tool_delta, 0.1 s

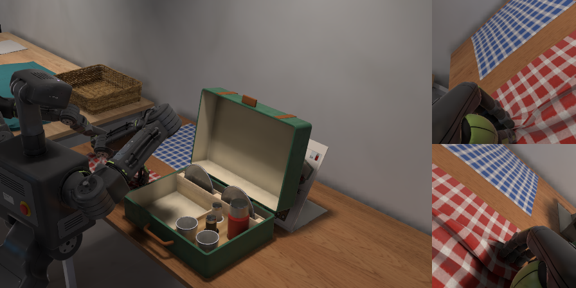R -301 1007 1633, 0 100 1, 75 -1 67, 56, tips 15 9 124, 21 81 126, 4 80 125, -13 81 122, -28 83 109. L -450 980 1804, -2 100 1, -74 -1 -68, 0, tips 15 -38 125, 21 -53 126, 4 -49 126, -13 -47 122, -27 -49 110. Base. Camera 1021, 0 46 89, 100 -1 0

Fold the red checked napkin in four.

R499499503500500500540t501474497i500517501m500528499r500518499l500515496 L500500500t502480492i499510496m501507497r500500500l500500500 B500500500
